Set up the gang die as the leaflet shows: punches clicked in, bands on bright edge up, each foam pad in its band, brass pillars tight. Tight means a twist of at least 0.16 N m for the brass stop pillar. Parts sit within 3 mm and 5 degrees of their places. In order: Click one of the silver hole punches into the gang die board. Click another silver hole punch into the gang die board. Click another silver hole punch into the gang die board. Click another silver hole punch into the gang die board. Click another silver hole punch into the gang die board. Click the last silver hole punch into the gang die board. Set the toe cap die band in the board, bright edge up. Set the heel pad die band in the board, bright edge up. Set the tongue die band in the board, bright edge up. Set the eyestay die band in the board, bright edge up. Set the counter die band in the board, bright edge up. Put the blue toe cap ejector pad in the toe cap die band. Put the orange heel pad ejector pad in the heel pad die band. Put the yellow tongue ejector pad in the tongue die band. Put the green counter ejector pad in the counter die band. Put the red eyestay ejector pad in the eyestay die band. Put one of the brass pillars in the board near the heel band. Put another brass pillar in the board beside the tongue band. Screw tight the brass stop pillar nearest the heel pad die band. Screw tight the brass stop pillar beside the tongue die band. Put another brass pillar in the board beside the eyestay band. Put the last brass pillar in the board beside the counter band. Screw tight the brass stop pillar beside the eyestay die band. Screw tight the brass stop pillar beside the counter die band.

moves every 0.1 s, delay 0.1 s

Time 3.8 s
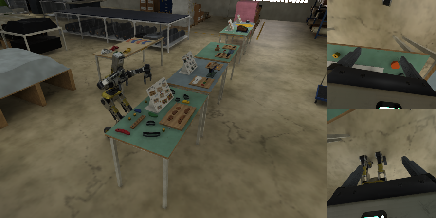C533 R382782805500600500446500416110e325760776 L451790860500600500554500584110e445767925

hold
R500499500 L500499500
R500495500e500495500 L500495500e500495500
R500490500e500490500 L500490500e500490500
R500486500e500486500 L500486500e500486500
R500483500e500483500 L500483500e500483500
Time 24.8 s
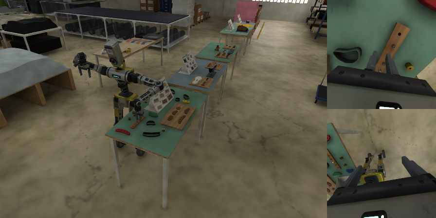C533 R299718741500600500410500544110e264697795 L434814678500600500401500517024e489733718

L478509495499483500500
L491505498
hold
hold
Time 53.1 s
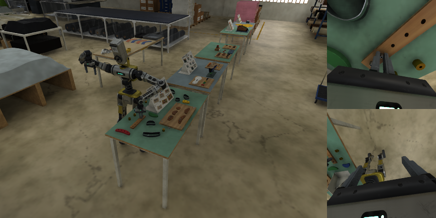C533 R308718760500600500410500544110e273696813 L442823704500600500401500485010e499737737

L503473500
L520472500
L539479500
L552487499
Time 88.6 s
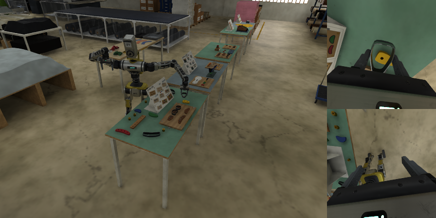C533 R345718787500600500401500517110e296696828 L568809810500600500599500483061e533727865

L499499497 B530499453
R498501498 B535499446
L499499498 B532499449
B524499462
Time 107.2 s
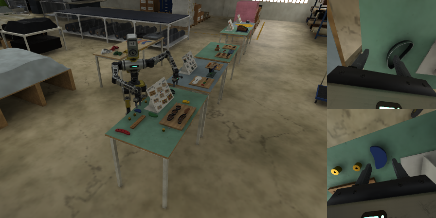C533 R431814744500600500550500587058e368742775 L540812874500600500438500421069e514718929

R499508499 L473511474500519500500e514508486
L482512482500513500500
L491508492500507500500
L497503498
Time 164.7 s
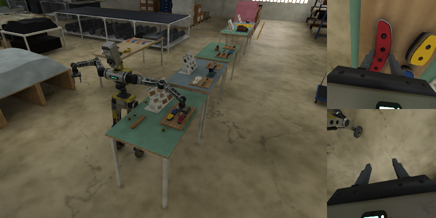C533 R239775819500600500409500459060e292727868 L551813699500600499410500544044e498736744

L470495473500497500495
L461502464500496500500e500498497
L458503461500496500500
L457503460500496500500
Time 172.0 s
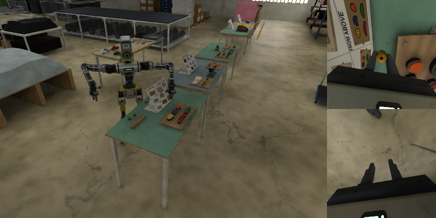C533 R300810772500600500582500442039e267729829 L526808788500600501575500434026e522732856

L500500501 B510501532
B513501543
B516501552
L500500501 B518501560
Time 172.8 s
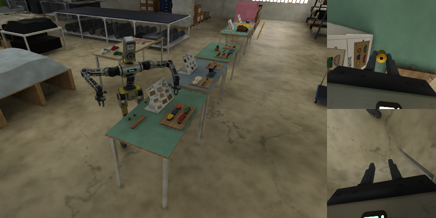C533 R335810735500600500595500470039e287729775 L545808820500600501592500460026e519732887

B524502578
B524502577
B523502575
B522502571
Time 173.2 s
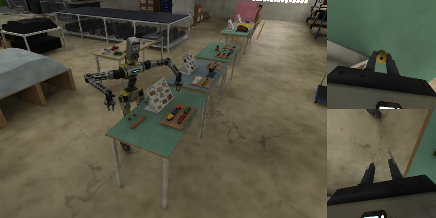C533 R367810715500600500600500493039e311729743 L551808847500600501598500483026e510732906

B520501565
B518501558
B515501549
R499500500 B512500540
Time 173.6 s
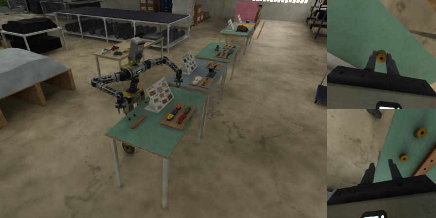C533 R396810705500600500599500513039e334729723 L552808870500600501600500502026e501732919

L500500499 B509500530
B506500519
R499500500 B503500508
L500499499
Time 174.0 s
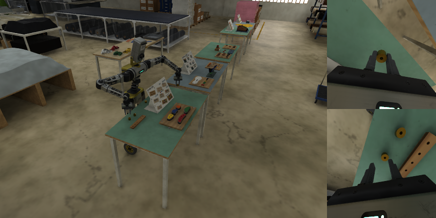C533 R409810702500600500598500520039e343729717 L551809879500600501600500510026e498732923

hold
R499500500
hold
hold
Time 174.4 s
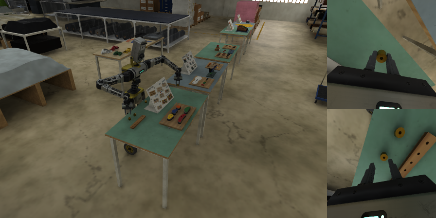C533 R408810702500600500598500520039e343729717 L551808879500600501600500510026e498732922

R503507499 L499499482
R506514498500499500500 L498499462500501500500
R507516498 L498500447
R505514499500499500500 L497500440500501500500
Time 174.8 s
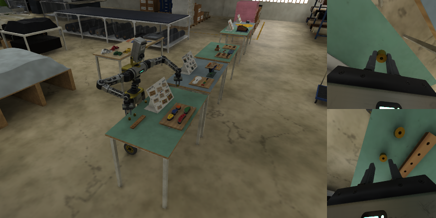C533 R410813702500600500598500521039e346729714 L551808868500600501600500509026e505733916

R502508500 L496499438500502500500
L497498437e528500459
L497499437499501500500e526501455
L497499437499501500500e523501452
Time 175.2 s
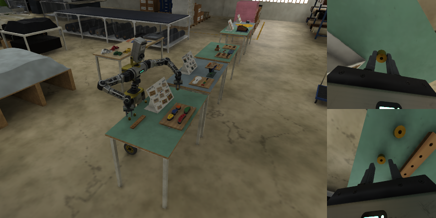C533 R411816702500600500598500522039e347729713 L549808841500600501600500507026e517734898

L496500437500502500500
L497498437
L497499437
L497499437499501500500
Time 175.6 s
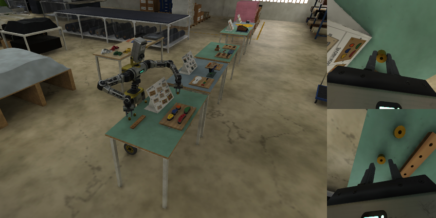C533 R411816702500600500598500522039e347729713 L548808813500600501600500505026e524735875

L497499437499502500500
L497500440499502499500
L497504452
L498507467500501499500
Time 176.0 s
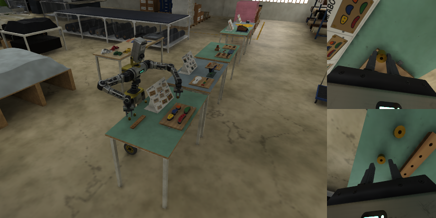C533 R411816702500600500598500522039e347729713 L547808787500600501600500503026e523738851

L500505483
hold
hold
hold
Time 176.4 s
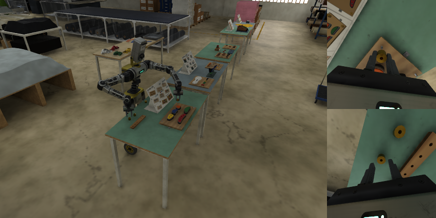C533 R411816702500600500598500522039e347729713 L546810780500600501600500502026e522739846

hold
R500501500500487500500
R500501500500473500500
R500502500500462500500
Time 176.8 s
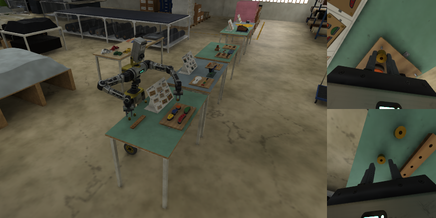C533 R411816702500600500594500535039e348729712 L546810780500600501600500502026e522739846

R500502500500456500500e502499498
R500502500500453500500
R500502500500453500500
R499503501500453500500e501499499
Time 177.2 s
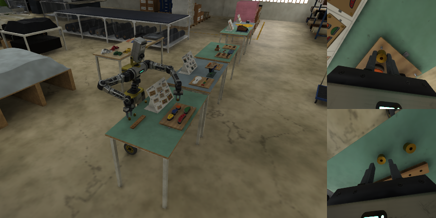C533 R411817702500600500553500585039e349727711 L546810780500600501600500502026e522739846

R500503500500454500500
R500502500500459500500
R500502500500466500500
R500504501500480500500
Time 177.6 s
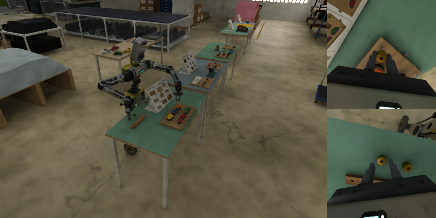C533 R411818702499600500491500600039e350727711 L546810780500600501600500502026e522739846

R500507500
R499514500
R499520500
R500516500
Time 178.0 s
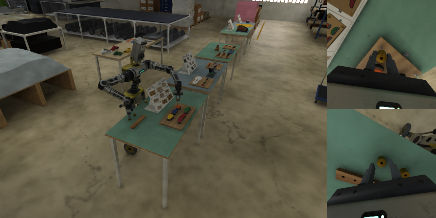C533 R411824702499600500480500598039e353728708 L546810780500600501600500502026e522739846

R500507500500500500476
R500502500
hold
hold
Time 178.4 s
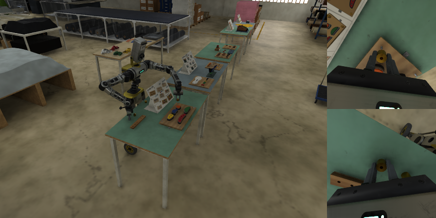C533 R411826702499600500480500598027e354728707 L546810781500600501600500502026e522739846

R500498500
R500486500e491500507
R504473499500497500500e488499510
R520472497500484499500e503502499
R537479494500469500500e521507483
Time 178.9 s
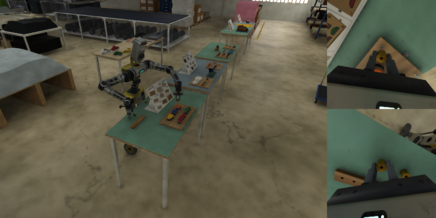C533 R412819702500600500475500597027e352728709 L546810781500600501600500502026e522739846

R550485491500460500500
R555488490500456500500
R556491491500454500500
R557494490500454500500
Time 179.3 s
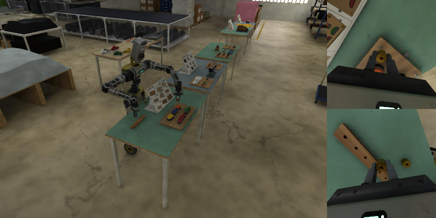C533 R434813698500600500424500565027e370732698 L546810780500600501600500502026e522739846

R557495490500454499500
R556495490499454499500
R556495490499454499500
R556496490499453500500e553502496
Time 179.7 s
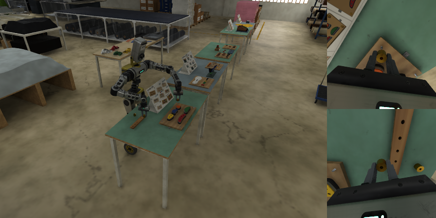C533 R459810694500600500400500501027e392735693 L546810780500600501600500502026e522739846

R556496491500453500500e555500500
R556495490500454500500e554501505
R555495490499454499500e552503509
R552497491499456499500e551504513
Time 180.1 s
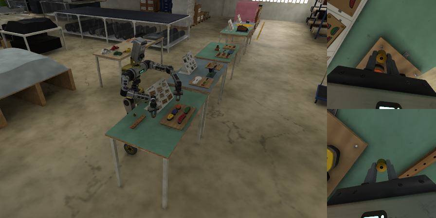C533 R483808689500600500422500437027e417736695 L546810780500600501600500502026e522739846

R542502493499465500500e543505515
R529505495499475500500
R514505497500487499500
R503502498500496499500
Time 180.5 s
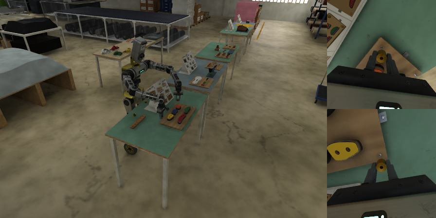C533 R500810687500600500460500409027e431738700 L546810781500600501600500502026e522739846

hold
hold
R500507501500496500500 L500508502500497501500
R500515502499492499500 L500516503501494501500
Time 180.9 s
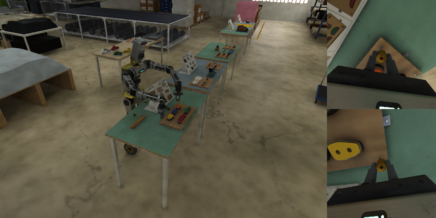C533 R500810687501600500461500408027e431739700 L546810780500600501600500502026e521739846

R499517501499494499500 L500518503
R499513500500498500500 L500514501
R499511500 L500512500
R500512500 L500511500
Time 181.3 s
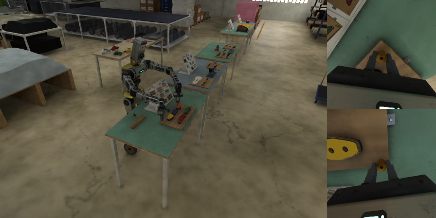C533 R500817687501600499468500405027e431742701 L546817781499600502600501507026e521743845

R500510500 L500510500
R500508500500504500500 L500508499500504500500
R500504500500524500500 L500505499500524500500
R500502500500546500500 L500505499500546500500
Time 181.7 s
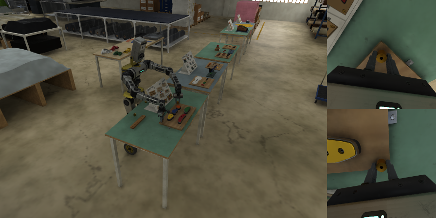C533 R500820687502600499462500408027e432743701 L546820782499600502600501501026e520744844

R500502500501557500500 L500505499500557501500
R501502500501559500500 L500505499500560501500
R501502500501559500500 L500505499500560501500
R501502500502559499500 L500505499500560502500
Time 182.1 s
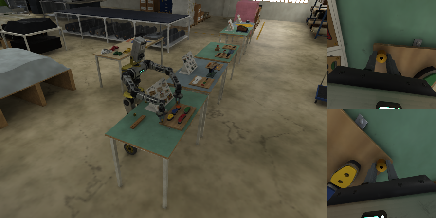C533 R500820687501600498406500467027e432744702 L546820782501600502568501426026e520744844

R501502500502559499500 L500505499500560502500
R502502500502559499500e501498500 L500505499500560502500
R502502500501559498500 L500505499500560502500
R502502499501559498500 L500505499500560502500
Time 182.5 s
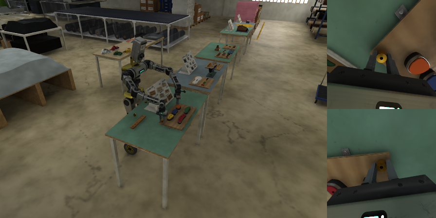C533 R500820687500600499421500561027e433743702 L546820782501600501475501403026e520744845

R502502499501559498500 L500505499500559502500
R502502499500559498500 L500505499500559501500
R502502498500559499500 L500505499500560501500
R502502498500559499500 L500505499500560501500
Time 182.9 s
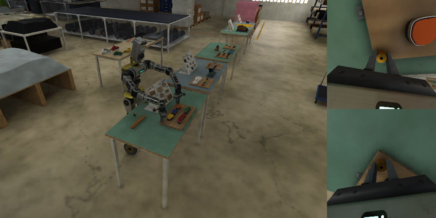C533 R500820687500600500486500599027e433744702 L546820782501600500414501448026e521744845

R502502498500559498500 L500505499500560501500
R501502497500559498500 L500505499501560502500
R501502497500559499500 L500505499501560502500
R501502497500559499500 L500505499500560501500
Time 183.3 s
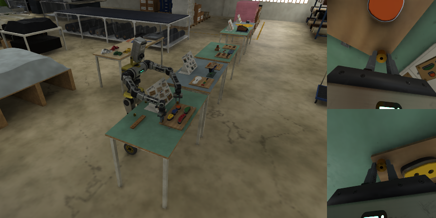C533 R500820687500600500568500573027e433744702 L546820782500600500406500534026e520745845

R501502497500560499500e499497499 L500505499500559502500
R500502497501560499500 L500505499500559502500
R500502498501559499500 L500505499500560502500
R500502498501559499500 L500505499501560502500
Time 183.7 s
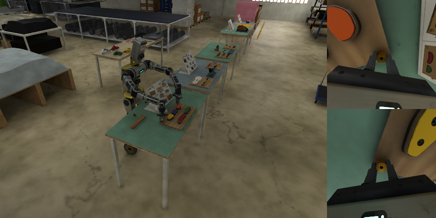C533 R500820687500600500600500493027e433743702 L546820782500600500466500594026e520745845

R500502498501559498500 L500505499501560502500
R500502498500559498500 L500505499500560501500
R500502499500559499500 L500505499500560501500
R499502499500555499500 L500505499501556501500
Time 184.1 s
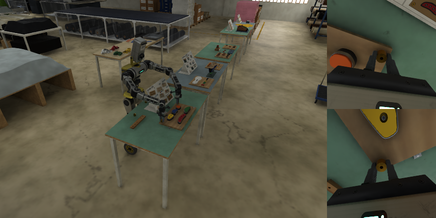C533 R500821687500600500558500419027e433744702 L546820782500600501552499585026e520745845

R499502499500535499500 L500505499501535501500
R499502499500513499500 L500505499500513501500
hold
hold
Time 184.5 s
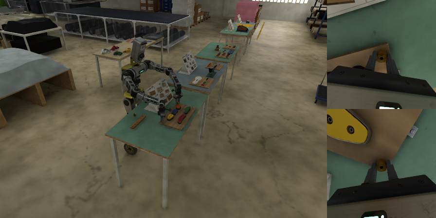C533 R500821687501600500520500402027e432744701 L546820782500600501582500557026e520745844

R499502499500500499514 L500505499500500501515
R499502499500500499509 L500505499500500501509
R500501499500495499500 L500503499501496500500
R501499499499475500500 L500499500500476500500
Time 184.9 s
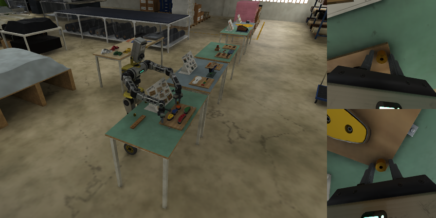C533 R499821687501600500520500402036e431744701 L546822781499600502582500557035e520745844

R501499499499454500500 L500499501500454500500e501496500
R501500500499443500500 L500500501500443499500
R501500500499441500500 L500500499501441499500
R500500500499441500500 L500500500500441500500
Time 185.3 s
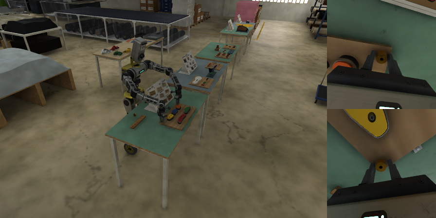C533 R500821687501600500577499437036e432744701 L546822781499600501528499596035e520744844

R501500500499442501500 L500500500500441499500
R501501500499442501500 L500500500501441499500
R501500500500441500500e502497501 L499500499500441499500
R500500499500441500500 L500500500500441499500
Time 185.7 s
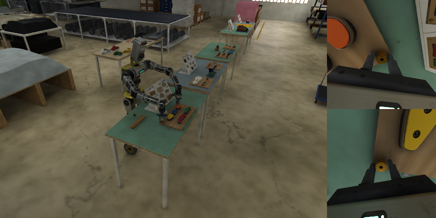C533 R500821687501600500598499519036e432744702 L546822781499600501443498582035e520744844

R501500500499442500500 L500501501500441499500
R500501501499442500500 L500501500500441500500
R500500501499441500500 L500500500500442500500
R500500500499441500500 L500499500501442499500
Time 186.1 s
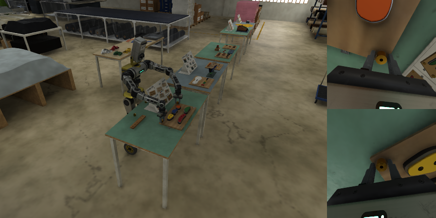C533 R500821687501600500548500588036e433744702 L546822781499600500400499508035e520745845

R500500500499442501500 L500500500501441499500
R500500500499442501500 L500500499500441499500
R500500501500441500500 L500500500500441499500
R500500501500441500500 L500500500500441499500
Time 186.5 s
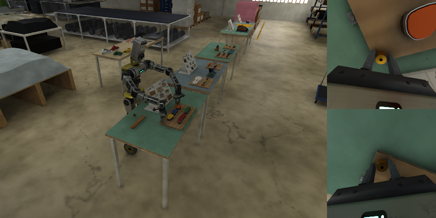C533 R500821687501600499463501593036e433744702 L546822781500600501430500428035e520745845

R500500500499442500500 L500500500501441499500
R500500499499442500500 L500500500501441499500
R499500499499441501500 L500500500500441499500
R499500500499441501500 L500500501500441499500
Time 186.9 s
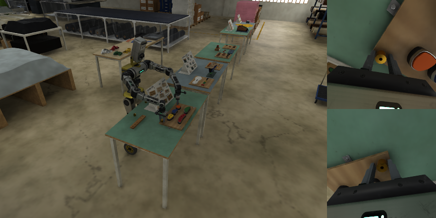C533 R500821687501600499405501530036e432744702 L546822781500600502512502401035e520745844

R500500501500442501500 L500500501500441500500e501498499
R500500500500442500500e501498499 L500500500500441500500
R500500500500441500500 L500500499501441499500
R500500499499441500500 L500500500501441499500
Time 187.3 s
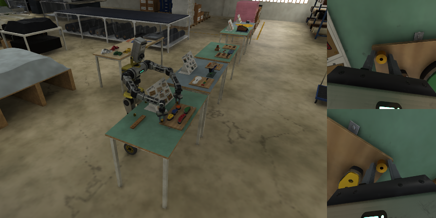C533 R500821687501600499416501446036e432743701 L546822781500600502584501446035e520745844

R500501500499446500500 L500501500500446499500
R500500500499466500500 L500500500500466500500
R500500500500488501465 L500500500500488500465
L500500500500498500500
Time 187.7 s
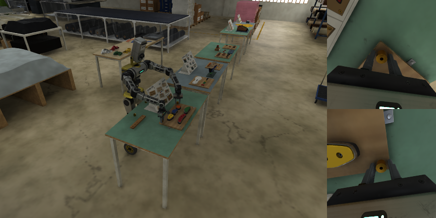C533 R500821687502600499464500407036e432744701 L546822781499600502600501507035e520745844

R500500500500500500500
hold
R500500499500504500500 L500500501500504500500
R500500499500525500500 L500500501500525501500
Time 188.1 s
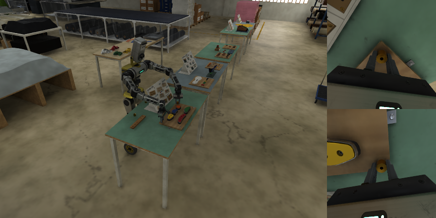C533 R500821687501600500464500407027e432744702 L546822781500600502600500506026e520745844

R500500499500547500500 L500500501500547501500
R500500499500558500500 L500500501500557501500
R500500499500559499500 L500500500500559501500
R500500499501559499500 L501500500500559502500
